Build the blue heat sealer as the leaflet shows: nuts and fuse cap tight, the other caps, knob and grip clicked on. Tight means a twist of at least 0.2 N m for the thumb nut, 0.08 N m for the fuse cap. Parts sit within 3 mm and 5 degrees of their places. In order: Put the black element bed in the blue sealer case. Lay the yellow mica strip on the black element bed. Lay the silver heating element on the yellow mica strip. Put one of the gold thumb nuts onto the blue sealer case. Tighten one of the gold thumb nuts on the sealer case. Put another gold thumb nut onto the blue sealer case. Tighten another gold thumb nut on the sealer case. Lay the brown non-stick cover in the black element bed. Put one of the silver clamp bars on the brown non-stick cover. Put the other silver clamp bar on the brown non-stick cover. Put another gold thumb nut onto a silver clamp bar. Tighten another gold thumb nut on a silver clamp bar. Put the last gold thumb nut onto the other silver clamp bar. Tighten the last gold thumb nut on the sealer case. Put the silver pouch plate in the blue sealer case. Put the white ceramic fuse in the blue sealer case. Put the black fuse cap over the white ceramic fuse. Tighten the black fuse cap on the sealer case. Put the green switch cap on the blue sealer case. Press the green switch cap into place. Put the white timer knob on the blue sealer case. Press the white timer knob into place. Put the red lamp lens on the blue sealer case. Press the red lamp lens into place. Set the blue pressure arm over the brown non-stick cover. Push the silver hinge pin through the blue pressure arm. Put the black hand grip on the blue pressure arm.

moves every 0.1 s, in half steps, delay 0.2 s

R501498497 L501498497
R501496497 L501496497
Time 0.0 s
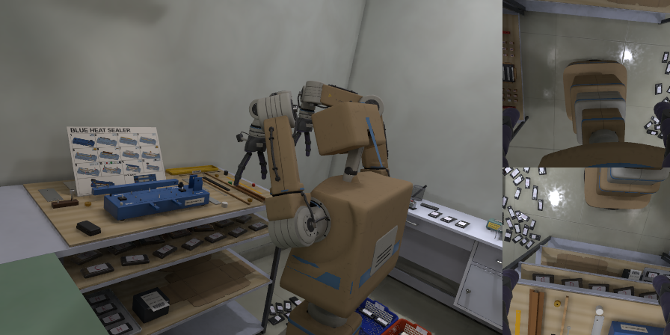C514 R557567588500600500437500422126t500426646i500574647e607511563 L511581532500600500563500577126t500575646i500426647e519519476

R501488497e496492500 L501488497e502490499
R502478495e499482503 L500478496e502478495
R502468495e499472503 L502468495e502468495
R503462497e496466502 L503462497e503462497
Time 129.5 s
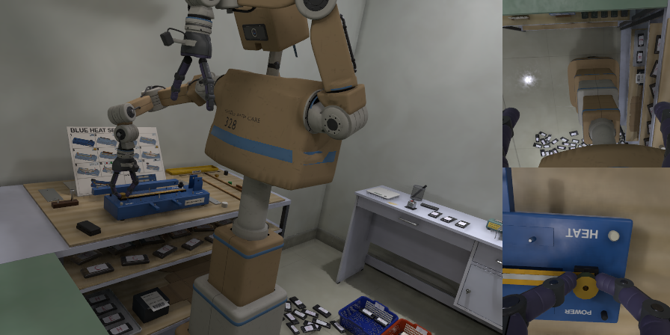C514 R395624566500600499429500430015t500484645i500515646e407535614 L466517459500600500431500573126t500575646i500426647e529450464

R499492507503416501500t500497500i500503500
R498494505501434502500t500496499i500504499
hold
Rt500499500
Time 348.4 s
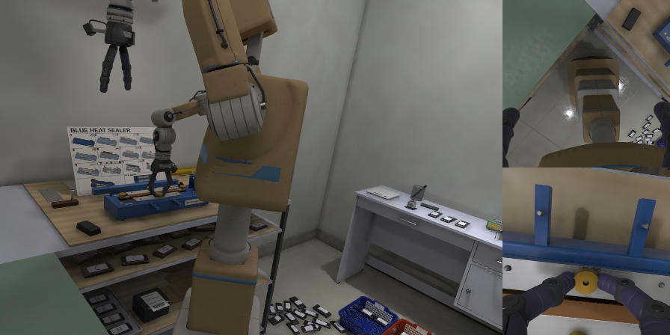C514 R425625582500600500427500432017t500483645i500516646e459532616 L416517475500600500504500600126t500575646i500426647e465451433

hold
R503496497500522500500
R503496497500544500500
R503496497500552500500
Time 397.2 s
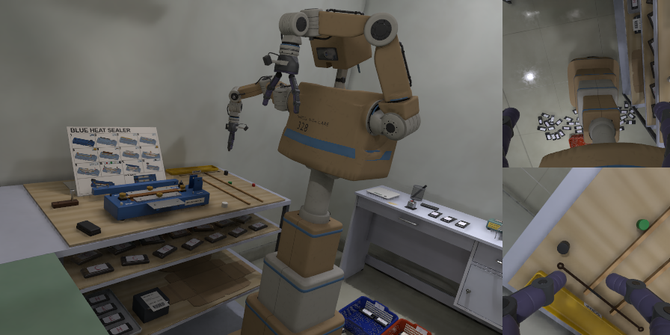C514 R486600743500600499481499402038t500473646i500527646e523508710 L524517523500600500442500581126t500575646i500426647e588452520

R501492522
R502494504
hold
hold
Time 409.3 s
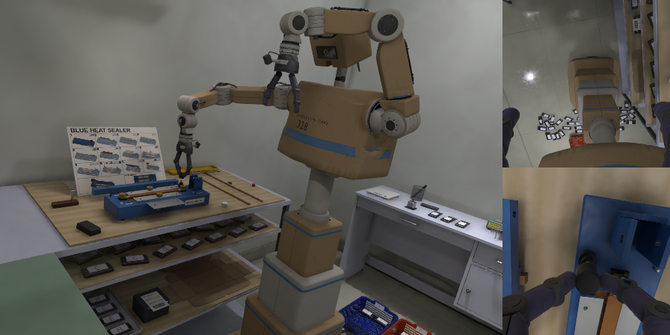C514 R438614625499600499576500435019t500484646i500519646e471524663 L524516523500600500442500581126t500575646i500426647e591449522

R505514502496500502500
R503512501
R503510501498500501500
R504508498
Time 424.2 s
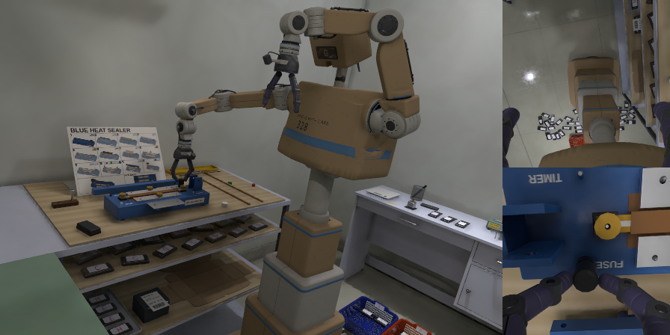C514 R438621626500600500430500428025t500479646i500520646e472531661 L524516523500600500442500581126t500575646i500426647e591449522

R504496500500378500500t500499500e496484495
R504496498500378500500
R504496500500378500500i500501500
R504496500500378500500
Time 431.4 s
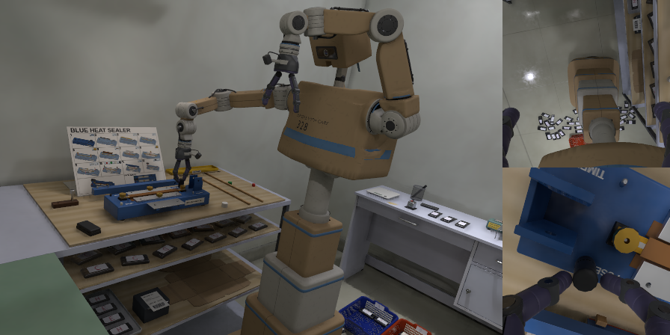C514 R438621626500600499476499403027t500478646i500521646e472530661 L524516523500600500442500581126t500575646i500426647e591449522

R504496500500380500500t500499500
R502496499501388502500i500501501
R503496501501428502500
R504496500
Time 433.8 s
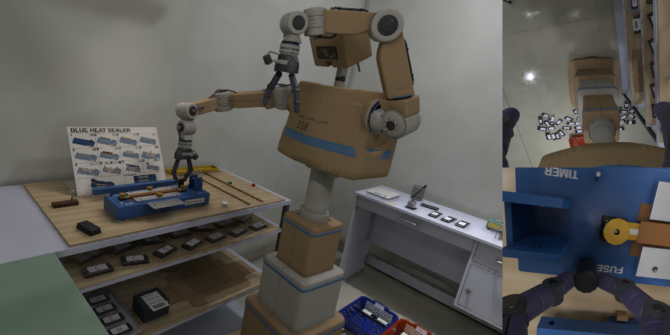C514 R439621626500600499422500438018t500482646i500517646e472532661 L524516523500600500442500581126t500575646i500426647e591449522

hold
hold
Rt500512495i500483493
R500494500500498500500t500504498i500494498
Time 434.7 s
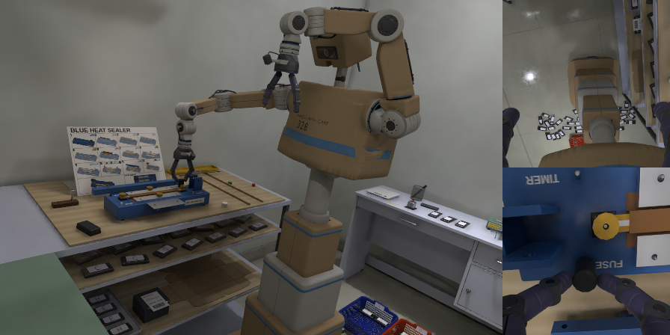C514 R438621626500600500424500435024t500478646i500519647e472531661 L524516523500600500442500581126t500575646i500426647e591449522

R504496498500380500500i500502500e495484494
R504496498500380500500
R504496498500380500500
R504496500500380500500
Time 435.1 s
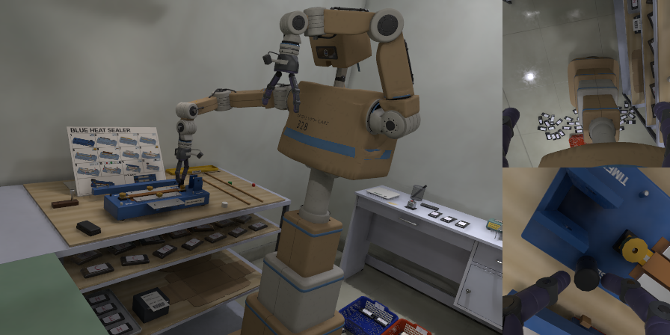C514 R438621626500600500499500400029t500477646i500522647e471528661 L524516523500600500442500581126t500575646i500426647e591449522

R504496500500388500500
R504496500501430502500
R504496500501472502500
hold
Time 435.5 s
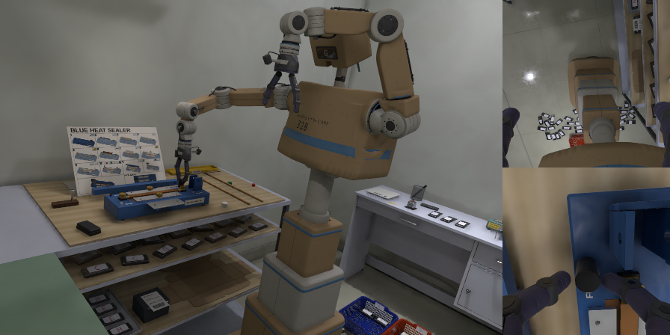C514 R438621626500600500572500431030t500477646i500523647e471527661 L524516523500600500442500581126t500575646i500426647e591449522

hold
R502496499500502500500t500506500i500495500
R502496499500504500500
R504496498500504500500t500506500i500495500
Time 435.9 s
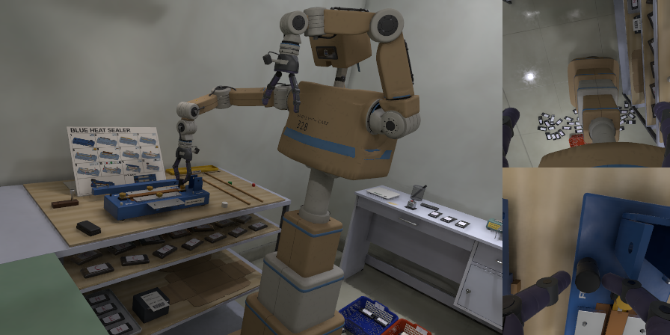C514 R438621626500600500576500435029t500477646i500523647e471527661 L524516523500600500442500581126t500575646i500426647e591449522

R504496500500504500500t500506500i500500499
R503498501500506500500t500505498i500492497
R503498501500514500500t500513494i500480492
R504496498500538500500t500519490i500469486
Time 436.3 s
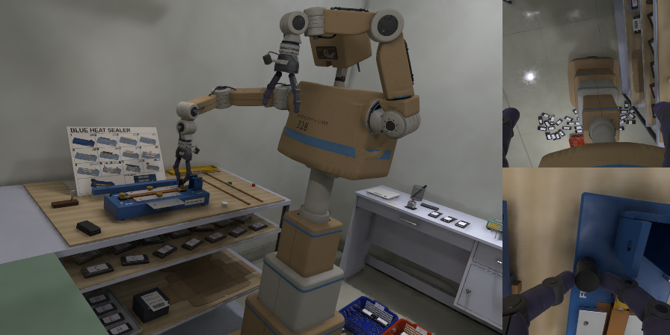C514 R438621626500600500574500433022t500483647i500521647e471527661 L524516523500600500442500581126t500575646i500426647e591449522

R504496500500562500500t500520490i500467484
R504494500500576500500i500468485
R504494498500578500500t500520490i500469485
R504494498500578500500e497500493
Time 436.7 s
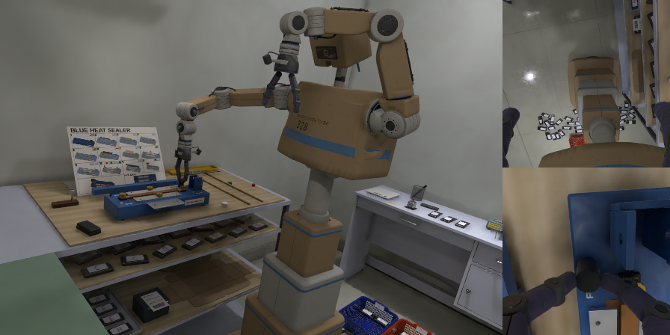C514 R438621626500600500549500413018t500484646i500519646e471528661 L524516523500600500442500581126t500575646i500426647e591449522

R504494498500578500500
R506494499500578500500
R509494500500572500500
R514494498500546500500i500473486
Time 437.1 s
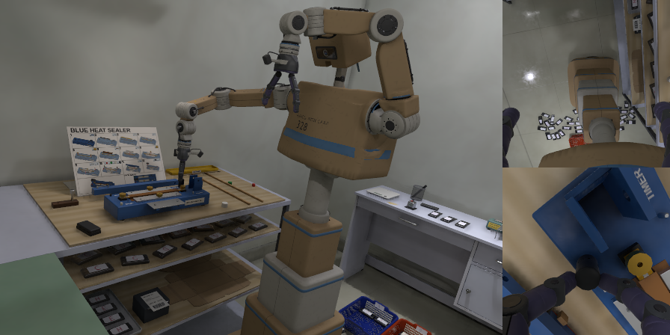C514 R437621626500600500494500400016t500484645i500517646e472529661 L524516523500600500442500581126t500575646i500426647e592449522

hold
hold
R514494496499500498500
hold
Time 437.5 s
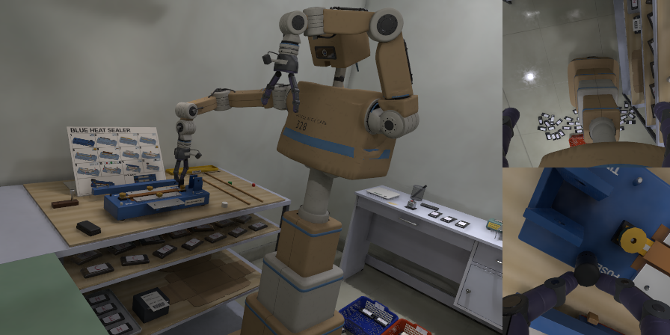C514 R437621626499600500467500406015t500485645i500516646e472530662 L524516524500600500442500581126t500575646i500426647e592449522

Rt500518492i500475488
Rt500508497i500488496
Rt500499500i500501500
Rt500498500i500502500
Rt500496500i500503500
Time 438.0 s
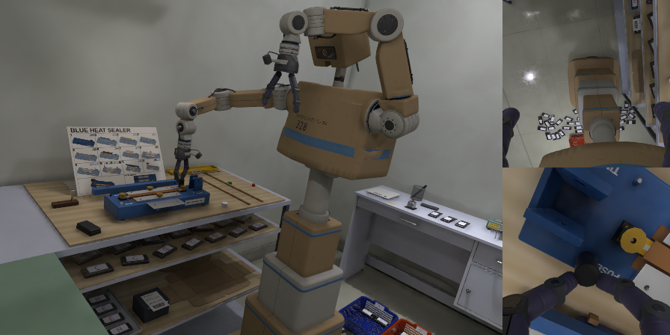C514 R438621626499600500467499406017t500483646i500517646e472530662 L524516523500600500442500581126t500575646i500426647e592449522

Rt500493500i500506500
Rt500492500i500507500
Rt500494500
Rt500498500i500502500
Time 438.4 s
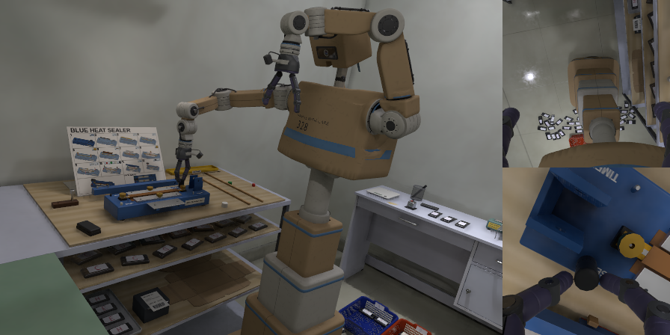C514 R439621626499600500467500406031t500476646i500523647e472530662 L525516523500600500442500581126t500575646i500426647e591449522

hold
hold
R506480504500498500500
R512456512500496500500
R531456541500484500500e511468545
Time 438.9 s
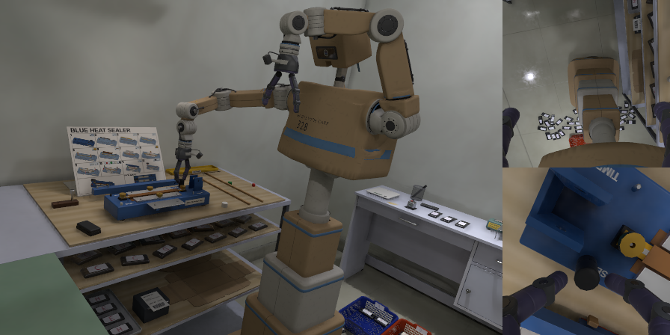C514 R439620626500600500467500405035t500474646i500526647e472529662 L524516523500600500442500581126t500575646i500426647e591449522

R554470577500470500500e531466580
R571486600500462500500
R576492606501460497500
R575494605501458497500
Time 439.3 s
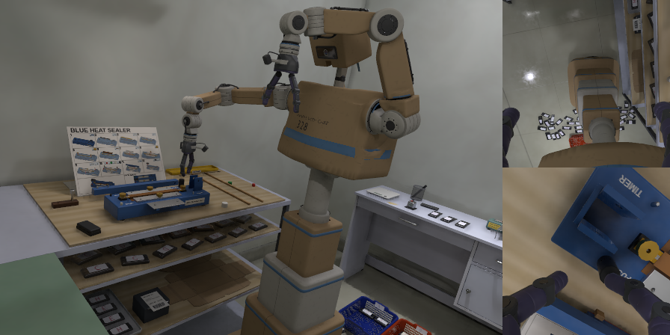C514 R446613637499600500482499402035t500474646i500526647e479523679 L524516523500600500442500581126t500575646i500426647e591449522

R574496603499458498500
R574498603500460500500
R573498605500460500500
R572496604500460500500
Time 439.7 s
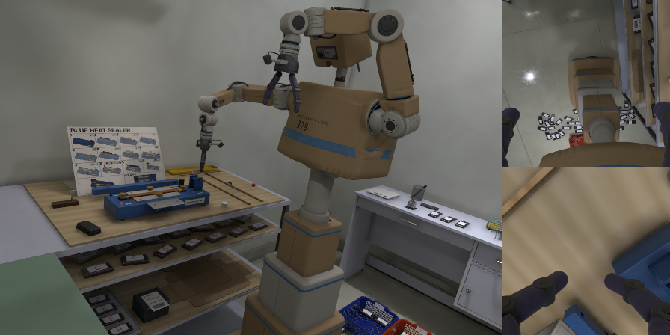C514 R461613660499600499513500401035t500474646i500525647e496517697 L524516523500600500442500581126t500575646i500426647e591449522

R574498607502458499500
R572502602500460500500
R572508604500460500500e574466524
R571522600500460500500e560478517
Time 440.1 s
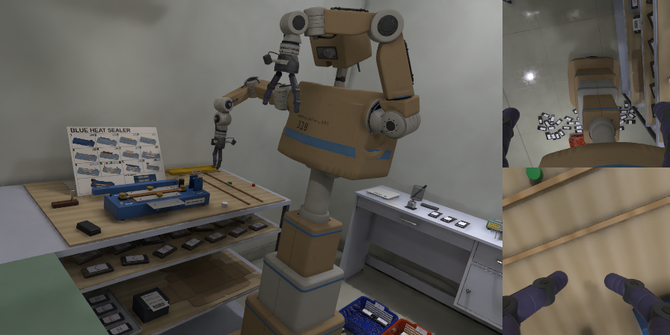C514 R476613683499600500541500409035t500474646i500525647e514508707 L524516524500600500442500581126t500575646i500426647e591449522

R566540593500462500500e537492510
R548550568500472500500e508510503
R529554542500484500500
R514538516503492501500
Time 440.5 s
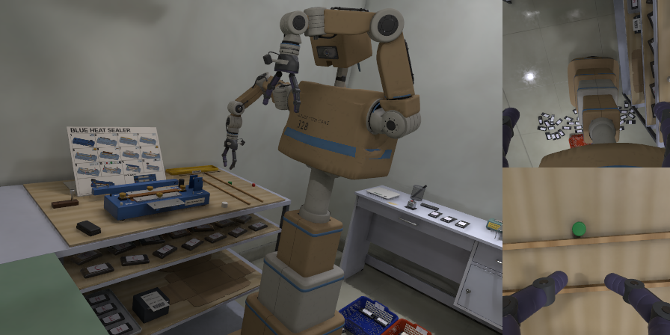C514 R490620703500600499564500424035t500474646i500525647e522506709 L525516523500600500442500581126t500575646i500426647e591449522

R505514502503498501500
hold
R504496498
hold
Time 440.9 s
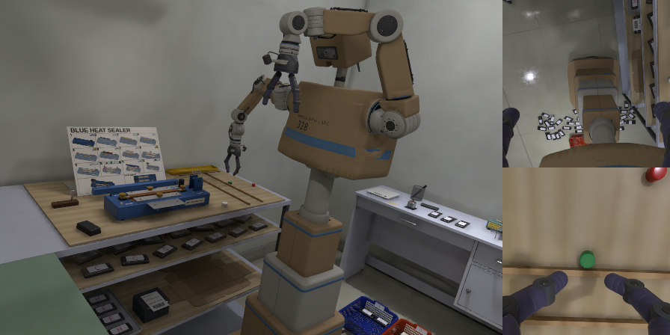C514 R492627707500600500568500427035t500474646i500525647e520508709 L524516523500600500442500581126t500575646i500426647e591449522

R504516498
R503542497
R504554498
R502552499e446532482
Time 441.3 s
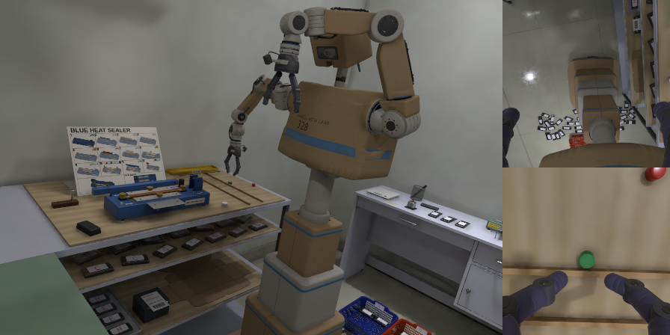C514 R492630706500600500568500427035t500474646i500525647e517511708 L525516523500600500442500581126t500575646i500426647e591449522

R502536499e452522482
R504520498e469512483
Re483506492
R504498500
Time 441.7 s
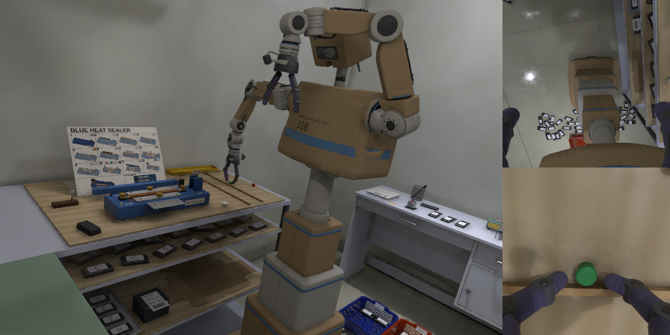C514 R492641706500600500568500427035t500474646i500525647e508516705 L524516523500600500442500581126t500575646i500426647e591449522

hold
R502498499
hold
hold
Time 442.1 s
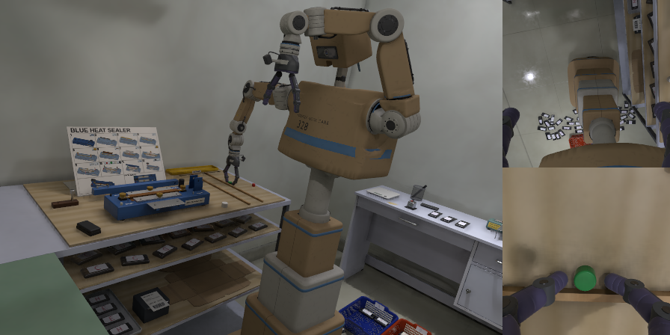C514 R492641706500600500568500427035t500474646i500525647e507516704 L524516523500600500442500581126t500575646i500426647e591449522

hold
Rt500505500i500495500
hold
Ri500495500
R503496501t500504500i500495500
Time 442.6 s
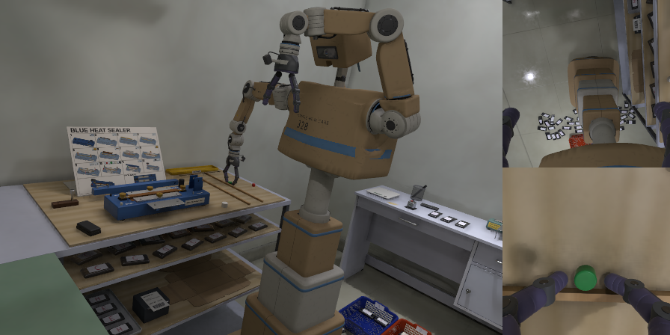C514 R492641706500600500568500427031t500476646i500524647e507516704 L524516523500600500442500581126t500575646i500426647e591449522

Rt500504500i500495500
Rt500504500i500495500
Rt500504500i500495500
Rt500502499i500496498
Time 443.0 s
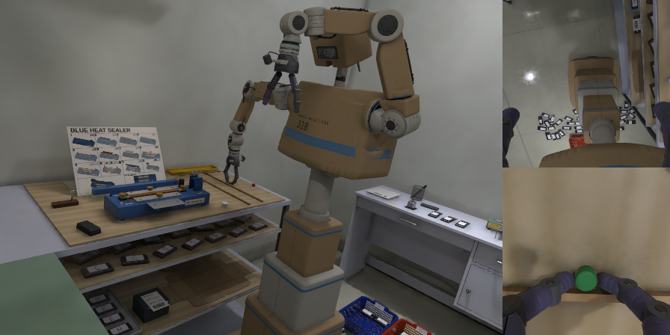C514 R492641706500600500568500427020t500481646i500518647e507516704 L524516523500600500442500581126t500575646i500426647e591449522

Rt500507497i500488495
Rt500512495i500482492
Rt500513495i500482493
Ri500482493
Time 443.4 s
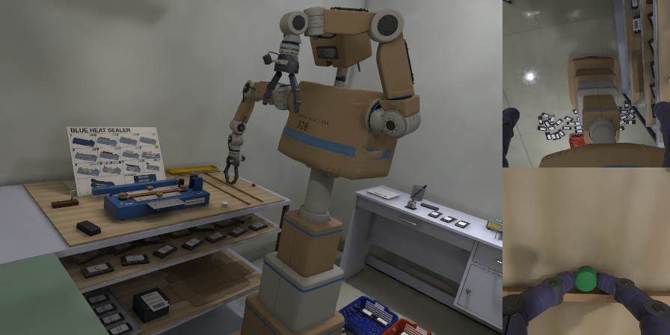C514 R492641706500600500568500427017t500482646i500516646e507516704 L524516523500600500442500581126t500575646i500426647e591449522

hold
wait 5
R502494499
R502484499
R498474490500504500500
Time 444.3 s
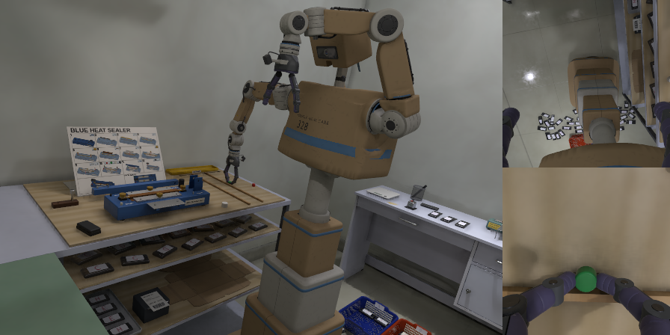C514 R492641706500600500568500427016t500483646i500516646e507516704 L524516523500600500442500581126t500575646i500426647e591449522

R483468466500518500500
R463466437500534500500
R447464414500548500500
R437464403500556500500
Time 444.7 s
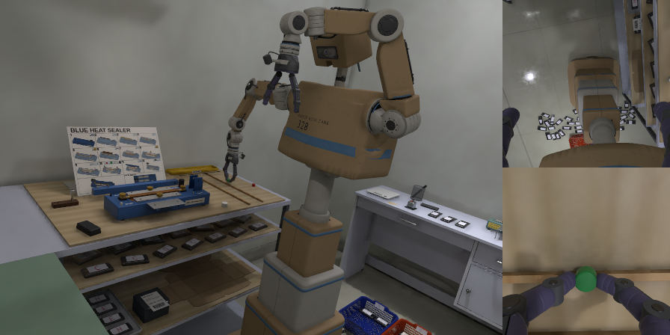C514 R488635699500600500558500419016t500483646i500515646e510514706 L525516523500600500442500581126t500575646i500426647e591449522

R432464397500560500500
R436464400500560500500
R437462397500560500500
R437464397499560498500
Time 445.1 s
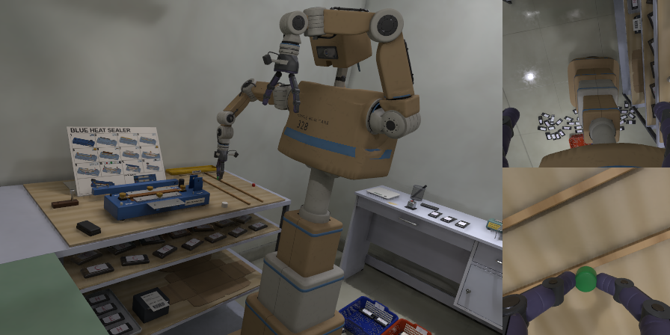C514 R474628679499600500520500402016t500483646i500515646e502516702 L524516523500600500442500581126t500575646i500426647e591449522

R436464400499560498500
R436464400500558500500
R437464397501560502500
R436464395500560500500
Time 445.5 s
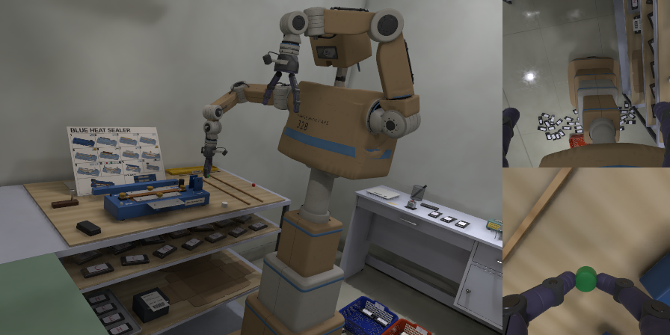C514 R460621657500600500476500403016t500483646i500515646e488520691 L524516523500600500442500581126t500575646i500426647e591449522

R437462397500560500500e438500414
R441464406500556500500e446496413
R453470424501544502500e460494426
R470480448501530502500
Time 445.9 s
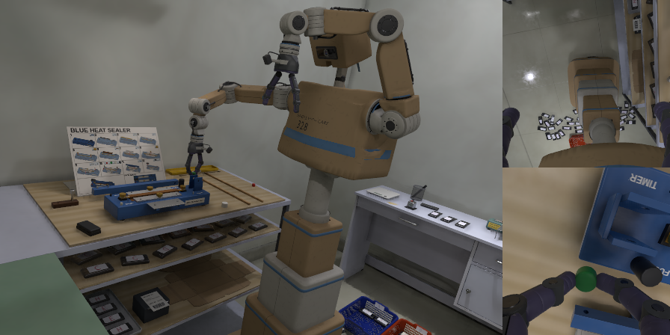C514 R446614635500600500438500422016t500483646i500515646e475521673 L524516523500600500442500581126t500575646i500426647e591449522

R486488473501516502500
R499494492
hold
R504496500498500501500
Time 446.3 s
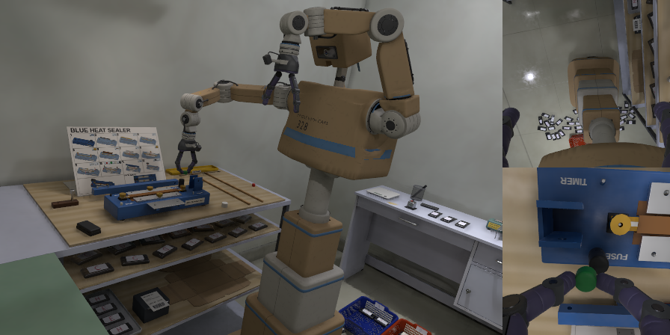C514 R441612628500600500427500431016t500483646i500515646e472520666 L524516523500600500442500581126t500575646i500426647e591449522

hold
hold
hold
B503500500
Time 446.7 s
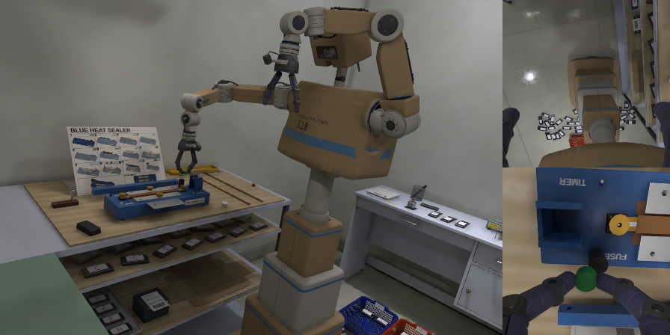C514 R441612628500600500427499431016t500483646i500515646e472520666 L524516523500600500442500581126t500575646i500426647e591449522

B508501500
B514502500
R500498496 B519503499
B524503499
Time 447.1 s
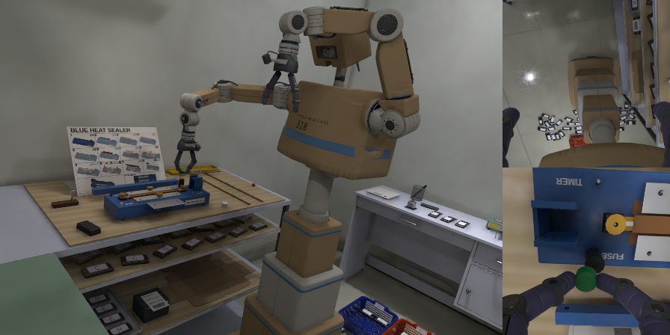C514 R439611626500600499427499431016t500483646i500515646e470520664 L522516522500600500442500581126t500575646i500426647e589449520

B528504500
B533505500
B537505499
B539505499
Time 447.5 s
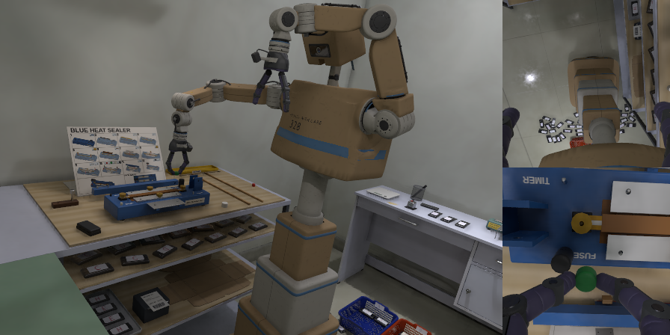C514 R431612618500600500427499432016t500483646i500515646e461520656 L513516513500600500442500581126t500575646i500426647e580449511

B541506499
B544506499
B546506499
B545506500
